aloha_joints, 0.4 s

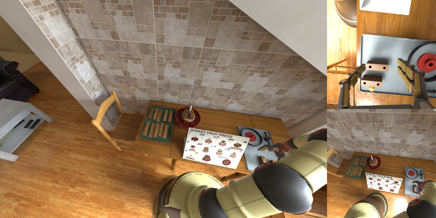R joints 60 39 31 72 0 39 28, 361 -562 831, -1 2 -100, 100 4 -1, 102. Torso joints 265. Base. Camera 51 190 1750, 61 6 -79, 9 -100 0
[1.041, 0.673, 0.540, 1.260, 0.007, 0.685, 0.484, 0.77, 0.265, 0.000, 0.000, 0.000]

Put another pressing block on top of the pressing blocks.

[1.077, 0.696, 0.535, 1.235, 0.001, 0.675, 0.573, 0.77, 0.265, 0.000, 0.000, 0.000]
